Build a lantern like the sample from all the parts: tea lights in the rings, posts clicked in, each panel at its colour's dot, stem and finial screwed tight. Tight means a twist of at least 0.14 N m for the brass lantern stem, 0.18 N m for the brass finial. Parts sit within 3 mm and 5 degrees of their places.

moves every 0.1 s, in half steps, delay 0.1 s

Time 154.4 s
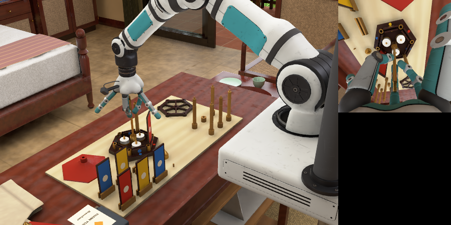C529 R461677579499600501505499600015t500485647i613463629m509512646r491513646l388464630e517559522

R497504504498400500500
R497504504500400500500
R497504504500398500500
R495502503500402500500
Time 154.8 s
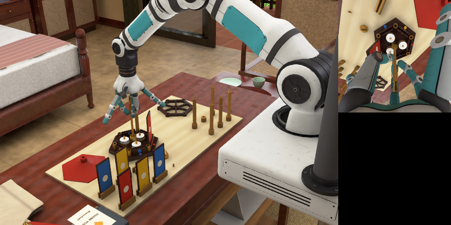C529 R461677579499600500442500581015t500485647i613463629m509512646r491513646l388464630e517559522

R497504504500412500500
R497504504500430500500
R497504504500462500500
hold
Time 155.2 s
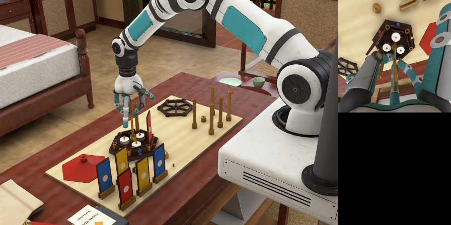C529 R461677579499600500406499535015t500485647i613463629m509512646r491513646l388464630e517559523

hold
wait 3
R497506504
hold
hold
